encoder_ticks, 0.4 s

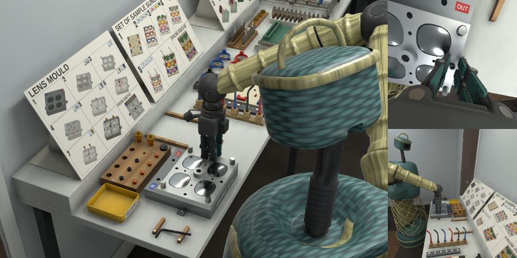R joints 125 35 43 108 -68 -59 21, 729 -176 74, 0 0 -100, 56 -83 0, 20. Torso joints 584. Base. Camera -404 477 1115, 72 -37 -59, -47 -88 -1
3474,2448,2532,3282,1270,1376,2290,20,584,0,0,2048

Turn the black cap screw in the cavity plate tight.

3427,2482,2600,3279,1227,1323,1741,20,585,0,0,2048
